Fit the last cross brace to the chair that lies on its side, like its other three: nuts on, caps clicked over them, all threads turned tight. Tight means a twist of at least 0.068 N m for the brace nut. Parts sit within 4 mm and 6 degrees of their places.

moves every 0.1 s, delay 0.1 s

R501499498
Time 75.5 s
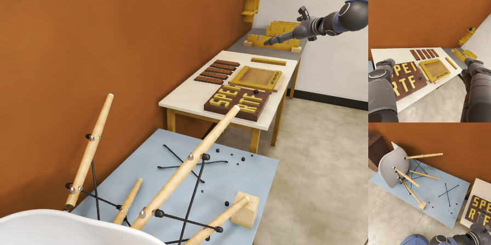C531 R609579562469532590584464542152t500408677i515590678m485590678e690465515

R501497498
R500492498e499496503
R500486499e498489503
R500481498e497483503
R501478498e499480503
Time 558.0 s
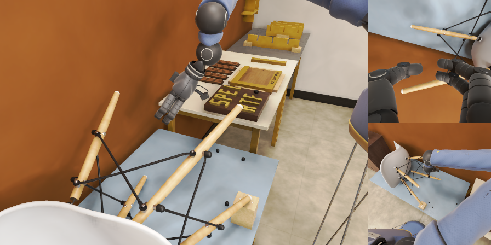C531 R490627468445584505491500400027t500475658i515524660m485524660e562513562

R552530516510484484500e516513515
R551532514509484483500e515514515
R551534513507483483500e514517513
R550536511506483484500e513518513
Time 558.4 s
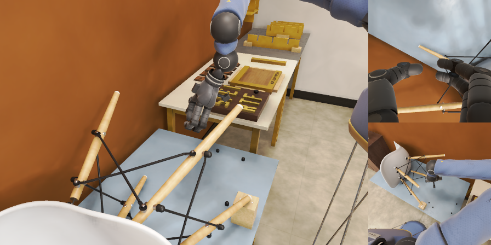C531 R512640475462592506516512402027t500475658i515524660m485524660e567519567

R549539509505482486500e511520511
R547540506504483489500e509522509
R547543504503484490500e506525507
R545545501502485492500e503528505
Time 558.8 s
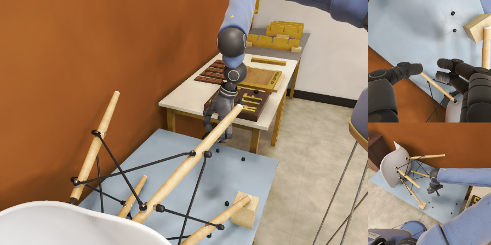C531 R533658479478597505542514410027t500475658i515524660m485524660e569527569

R542546499501485492500e500528503
R539549497500486492500e498530502
R536551494499488491500e495531499
R531553493499490491500e491533494
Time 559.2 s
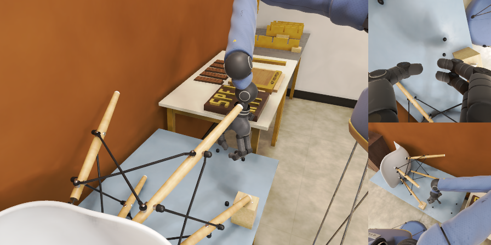C531 R550679478489599503561509422027t500475658i515524660m485524660e566539568

R525553491498493492500e489532493
R519550492498496494500e490531491
R512541494498499497500e494525493
R507533496e501525497
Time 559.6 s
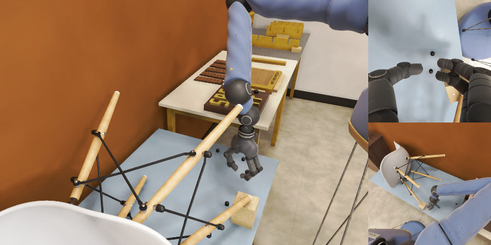C531 R559701475499600501569501427027t500475658i515524660m485524660e559552562

R503523497e509524504
R502514498e512519507
R501504499500500500500e509509507
Re505502504
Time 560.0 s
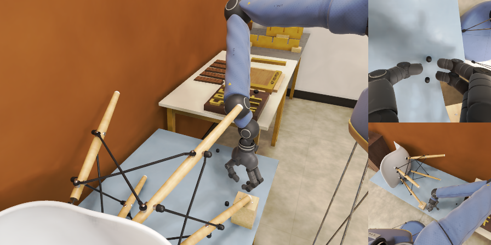C531 R561710474500600500568500427027t500475658i515524660m485524660e561559563

hold
R501499499
R500503499500499500500e507506505
R500510499500497500500e510514506
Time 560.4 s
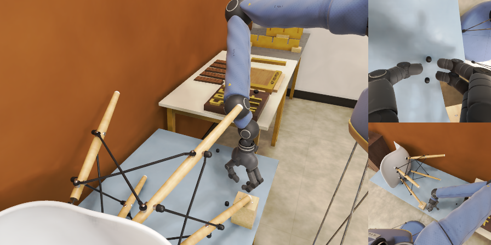C531 R560710474500600500569500427027t500475658i515524660m485524660e561560563

R499518499500495500500e514524506
R499525499500494500500e517530507
R499525499499495500500e519530506
R500521499499497501500e514522503
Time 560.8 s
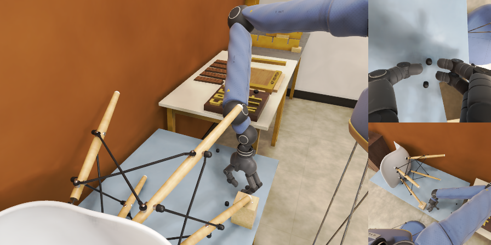C531 R560720474501600500574499433027t500475658i515524660m485524660e567572564

R500513499500499501500e507511503
hold
hold
hold
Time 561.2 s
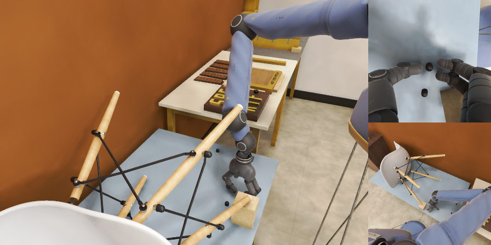C531 R560724474500600500575500433027t500475658i515524660m485524660e568575564

hold
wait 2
R500499499
hold
hold
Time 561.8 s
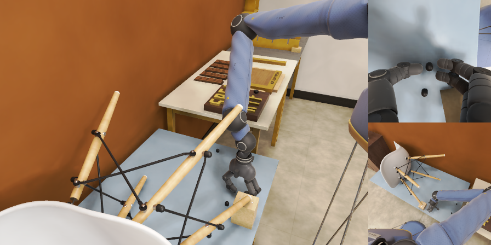C531 R560724474500600500575500433027t500475658i515524660m485524660e568575564

hold
R501500500
R501501500
R501502500
R501501499
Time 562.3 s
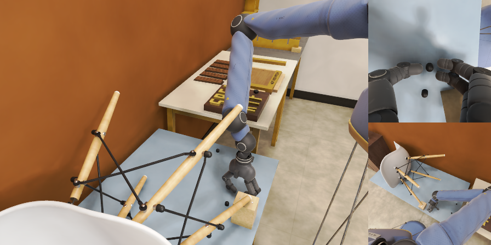C531 R560725474500600500575500433027t500475658i515524660m485524660e568575564

R501501499
R501501499
R501502500
R501499499
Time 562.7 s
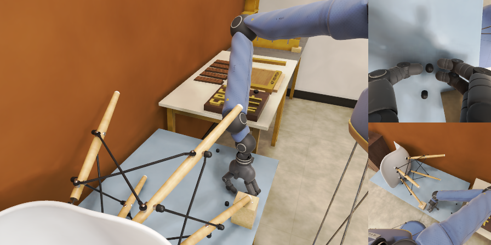C531 R560726474500600500575500433027t500475658i515524660m485524660e568576564

hold
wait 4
R500499500
Rt500505500i500496500m500496500
Rt500506500m500495500
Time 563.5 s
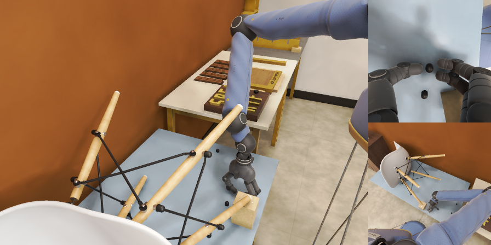C531 R560726474500600500575500433025t500476658i515524660m485523660e568576564

R501499499i500495500m500495500
Rt500503500i500496500m500495500
Ri500496500m500495500
Rt500502500i500496500m500495500
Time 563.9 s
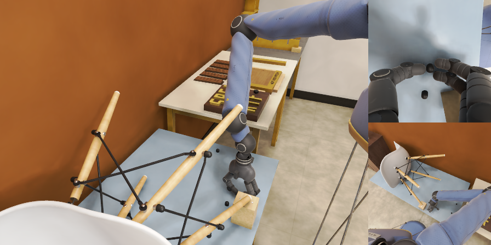C531 R560726474500600500575500433013t500481658i515517660m485516660e568576564

Rt500503500i500496500m500495500
Rt500503500i500496500m500495500
Rt500504500i500496500m500495500
Rt500499500i500495500m500495500
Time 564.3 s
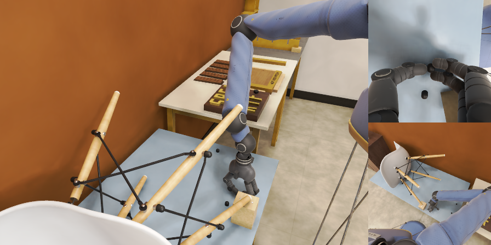C531 R560725474500600500575500433006t500484658i515514660m485511660e568576564

Rt500499500i500500501m500499500
Rt500501499i500500499m500499499
Rt500503499
R501495500t500504499i500499499m500499499
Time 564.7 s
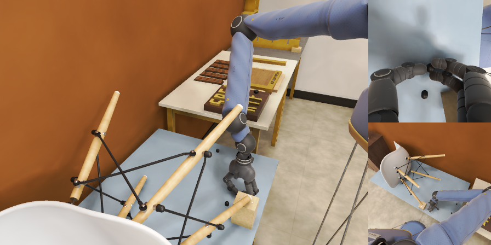C531 R560725474500600500575500433006t500484658i515513660m485511660e568576564

R501489499m500498499
R501484499
R500484499i500498500
R501489500
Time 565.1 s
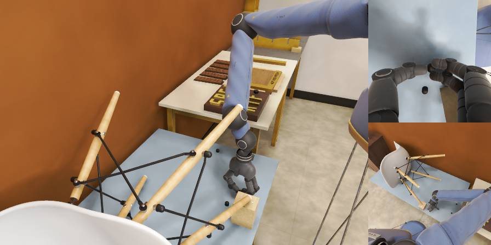C531 R560720474500600499575500433005t500485658i515513660m485511660e569573565

hold
hold
hold
R500490500
R500480502
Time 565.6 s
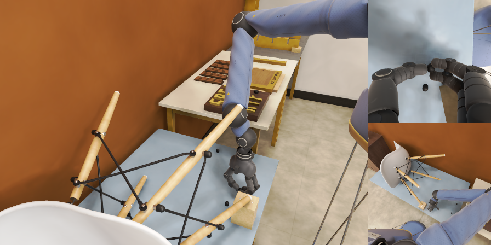C531 R560719474500600500575500433004t500485658i515512660m485511660e569572566

R498468507501500503500
R494460511502500506500e517476516
R487452515503501509500e521472518
R479447516504502512500e524474518
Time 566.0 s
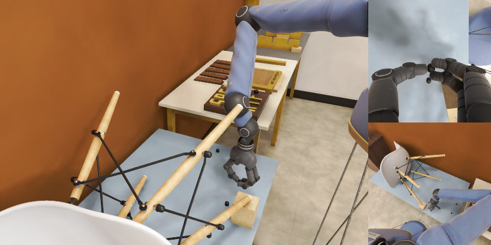C531 R557705478494600501574505433004t500485658i515512660m485511660e576563572

R472447514505503514500e519477515
R467449510505503514500e511480509
R462450505504503513500e503480505
R459451500502503512500e499480501
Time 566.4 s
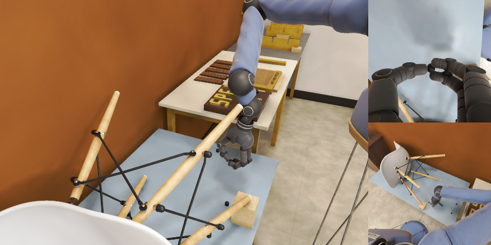C531 R545684484475597507569523431004t500485658i515512660m485511660e581554576

R456453495501504509500e492482498
R454454492500504507500e489483495
R452456489499504508500e487482494
R453459486499503509500e486485493
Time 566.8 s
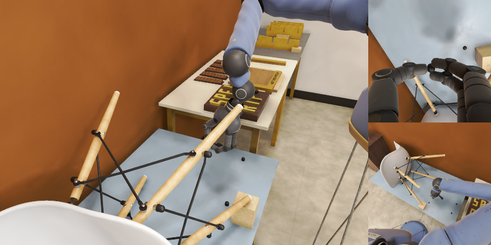C531 R525664482464593509562531428004t500485658i515512660m485511660e576546574

R455459485499503511500e487487491
R454460482498503512500e486487492
R453462481497503512500e487489492
R452461479497503510500
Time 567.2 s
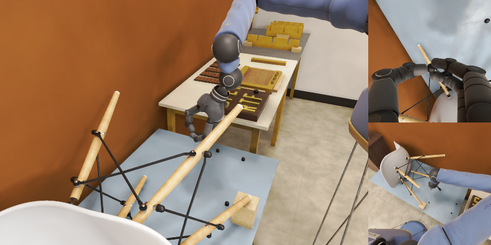C531 R505648476451587508553537424004t500485658i515512660m485511660e568539569

R453464478496503507500
R452463476496502504500
R452466476496502502500e481487485
R451466474495502499500e477483481
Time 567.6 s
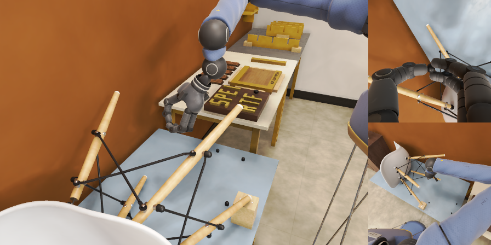C531 R484633467444583505548537420004t500485658i515512660m485511660e559534562

R450468473495502491500e472481475
R449469473496502483500e465480466
R451471474497502478500e459477455
R455475475498502476500e456480447
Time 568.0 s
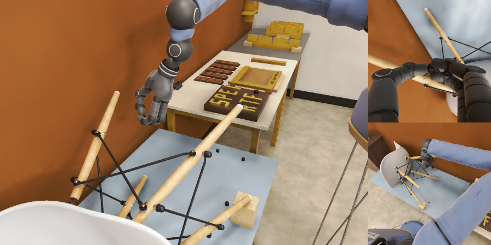C531 R463620456459591501550523417004t500485658i515512660m485511660e543524547

R458478476499502477500e456484442
R463483477500501481500e459487440
R465487478500500483500e462484436
R468493479501500488500e470480440
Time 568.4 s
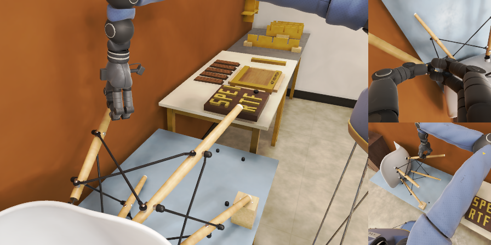C531 R446613447490599499553505415004t500485658i515512660m485511660e526517522

R470498480501501493500e476478444
R479506486e486482461
R490511493e493489478
R498508498
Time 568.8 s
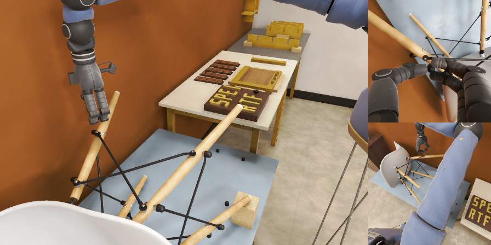C531 R435614440501600500553500415004t500485658i515512660m485511660e520508505

hold
hold
R501499499
R501500499
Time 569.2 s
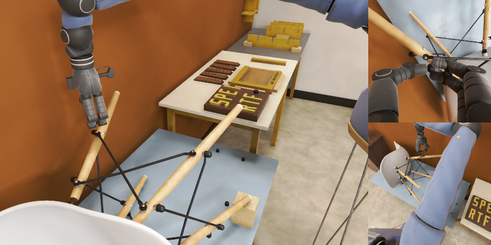C531 R435616440500600500553500415004t500485658i515512660m485511660e520508505

R500504501e498502497
R500509504e498502497
R500513507e499499497
R500516508e498504498
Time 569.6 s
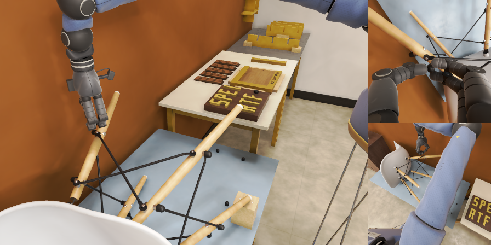C531 R434619441500600500553500415004t500485658i515512660m485511660e520507505

R500515505
R500513502500500500500
R501507500
hold
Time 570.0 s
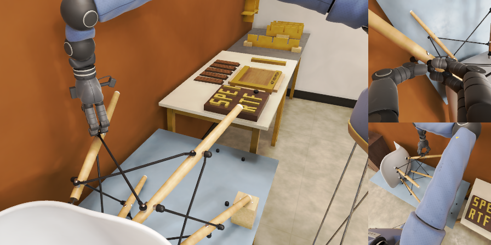C531 R433626444500600500553500415004t500485658i515512660m485511660e519510505

hold
Ri500498498m500498500
hold
hold
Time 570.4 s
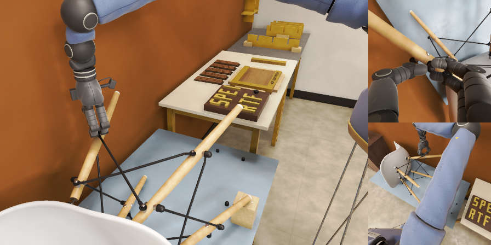C531 R434626444500600500553500415004t500485658i515512659m485511660e519510506

R501499500
R501500500
hold
R502501499
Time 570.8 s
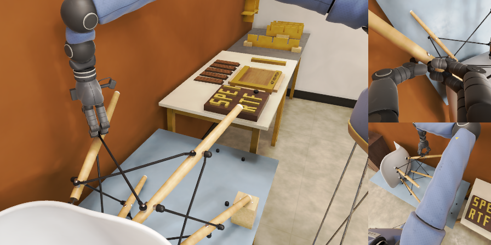C531 R434626444500600500553500415004t500485658i515512659m485511661e519510506

R502501499
R502501499
R501500499i500499500
R501501499m500498499
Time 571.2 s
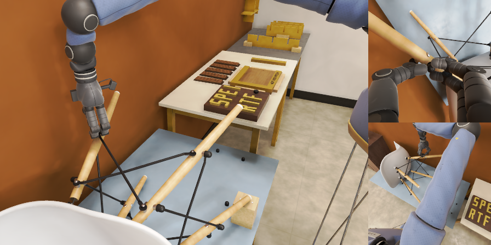C531 R434627444500600500553500415004t500485658i515512659m485511661e519510506

R501502499
R501502499i500499500
R501498499m500498499
hold
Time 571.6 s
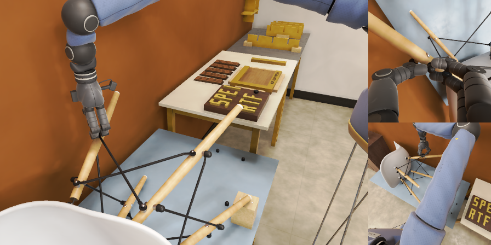C531 R434627444500600500553500415004t500485658i515512659m485510660e519511506

hold
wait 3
Rt500501500i500499500m500499500
Rt500500499i500499500m500499500
Rt500498500i500502500m500502500
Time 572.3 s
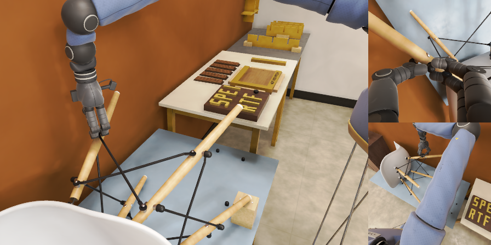C531 R434627444500600500553500415004t500485658i515512660m485510660e519511506

Rt500497500i500503500m500503500
Rt500496500i500505500m500504500
Rt500494500i500508500m500510500
Rt500496500i500508500m500510499
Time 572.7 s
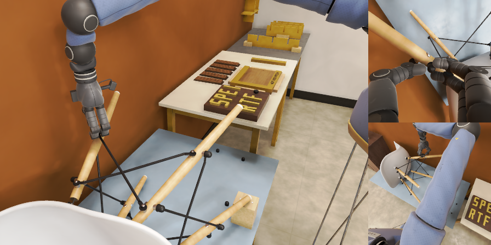C531 R434627444500600500553500415014t500480658i515517659m485515660e519511506

Ri500504501m500506500
hold
hold
R501494499
R501488499
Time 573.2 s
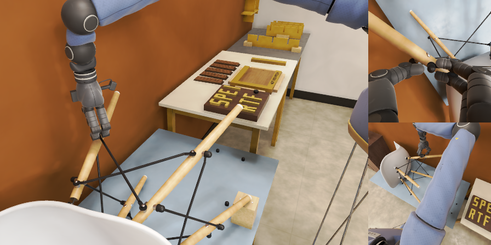C531 R434627444500600500553500415021t500478658i515521660m485522660e519510506

R503484496500499500500
R507486492
R509492488
R509498487
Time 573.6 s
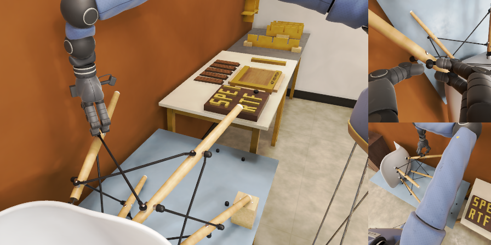C531 R435622442500600500553500415021t500478658i515521660m485522660e520508506

R507501490
R504501495
hold
R501499499499500500500
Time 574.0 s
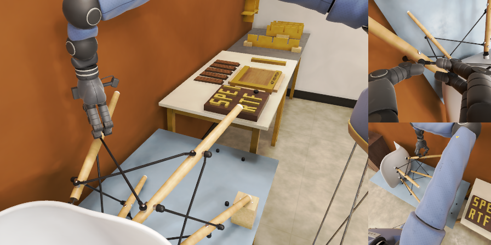C531 R437623439500600500553500415021t500478658i515521660m485522660e520508505

hold
R502498499
R502499499
R501502499
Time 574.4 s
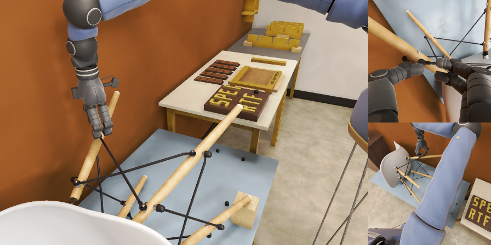C531 R437623439500600499553499415021t500478658i515521660m485522660e520509506

R501505499501501500500
R501507499
R502509499t500499502
R502511499
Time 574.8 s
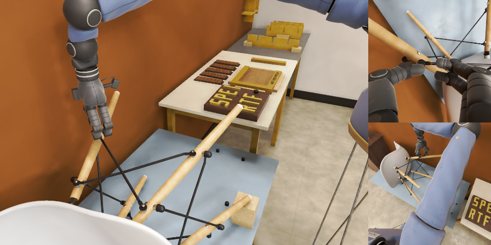C531 R437624439500600500552500415020t500479656i515521660m485522660e519509505

R502512499t500498504
R503513498t500497506
R503514498
R503515498t500497507
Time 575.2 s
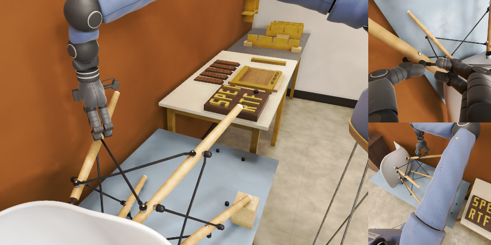C531 R437625440499600501552502415020t500479654i515521660m485522660e519510505

Rt500496508
R504515497t500496509
Rt500495510
hold
Rt500494511
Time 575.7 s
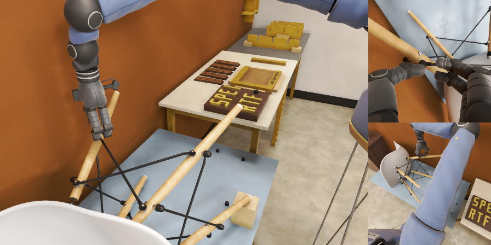C531 R436624440498600502552502415020t500479655i515521660m485522660e519510505

hold
Rt500493511
R505517498t500493511
R505517498t500493511
R505511499t500493511
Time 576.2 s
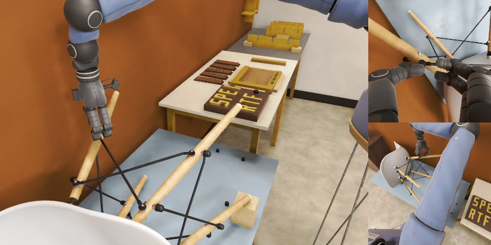C531 R436624439498600502552503415020t500479657i515521660m485522660e519510505

R504504499t500492511
R503499500e501500502
R503495500t500488508i500503500m500503500e502494501
R505489502t500488505e503492502
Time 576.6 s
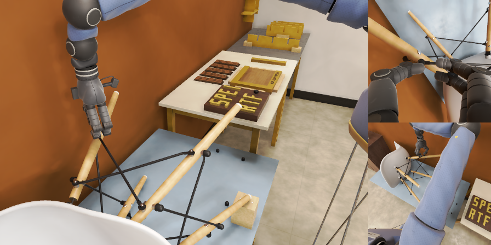C531 R437622439499600501553501415023t500477664i515522660m485522660e519507504

R508483504t500489503m500502500e505492507
R520481510499500502500t500498497e513491524
R532482517499500506500t500505493e523490542
R541491523499501511500t500507493e533490555
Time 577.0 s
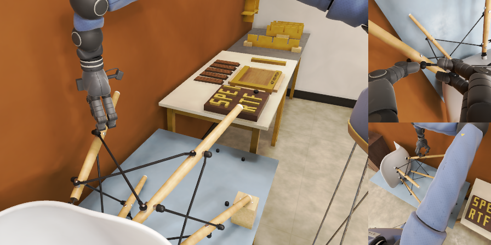C531 R443616444496600500553502415032t500469663i515524660m485524660e526502515

R544501524499501515500e538498561
R545508524499501518500e540508562
R547514525499502521500e543517563
R549517526499502522500e545522560
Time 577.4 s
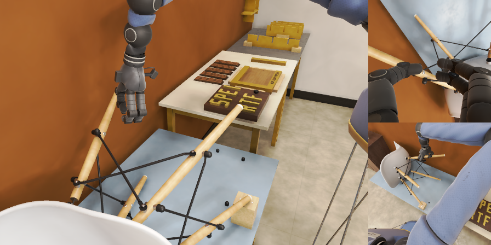C531 R461619455469595500548515414028t500474659i515524660m485524660e543503541

R551520528500503521500e544527555
R553522530501503518500e540530546
R552524529502503511500e535528538
R551526530503503505500e532525532
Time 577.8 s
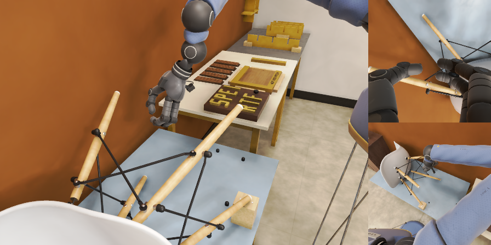C531 R482628467447585503539528412028t500474659i515524660m485524660e560513560

R549527530503503499500e530523528
R548528531502504496500e531520526
R548528531502504493500
R548528531501504491500
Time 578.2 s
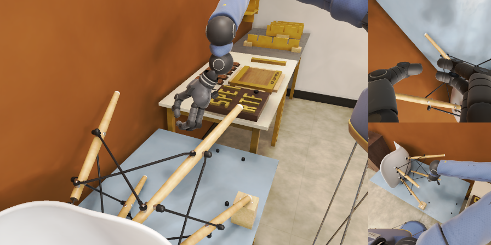C531 R503640481450586508536529411028t500474659i515524660m485524660e572521570

R547529530501504490500
R547530531501504490500e534520521
R545530529501503491500e536518520
R545531529501503493500e541521521
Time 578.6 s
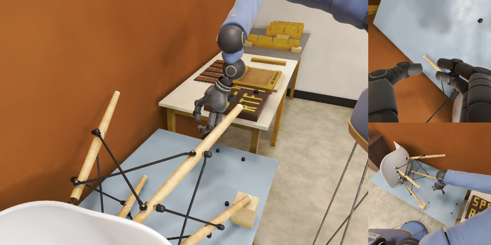C531 R522653494462592511535525410028t500474659i515524660m485524660e586529579

R545532529502504495500
R546533530502504495500
R545533530502503496500
R543533530502503495500
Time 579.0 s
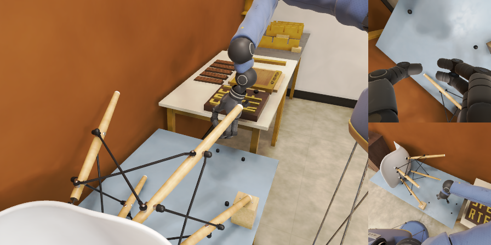C531 R541667507469594514532524409028t500474659i515524660m485524660e604539586

R543535530499503492500
R541536529496503489500
R541538529494502486500
R539539528493502486500
